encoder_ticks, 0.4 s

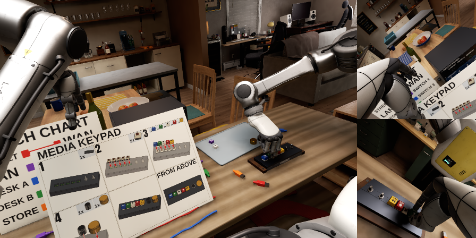R joints 105 46 -110 92 -38 88 46, 480 -104 44, 0 0 -100, -100 -4 0, 3, tips 16 37 134, 17 65 136, 7 48 68, -11 47 60. L joints 62 91 -13 111 92 -100 38, 534 453 333, 0 0 -100, -100 0 0, 104, tips 9 10 133, 25 -112 135, 7 -113 135, -11 -113 131. Torso joints 540. Base. Camera -8 359 516, 86 -26 -43, -34 -93 -13
3244,2574,800,3092,1614,3046,2569,3,16,37,134,17,65,136,7,48,68,-11,47,60,2756,3079,1902,3309,3097,907,2482,104,9,10,133,25,-112,135,7,-113,135,-11,-113,131,540,0,0,2048

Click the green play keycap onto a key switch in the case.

3247,2575,802,3092,1615,3049,2570,7,16,34,134,17,68,136,7,48,68,-11,46,60,2756,3079,1903,3310,3098,907,2482,104,9,10,133,25,-112,135,7,-113,135,-11,-113,131,540,0,0,2048
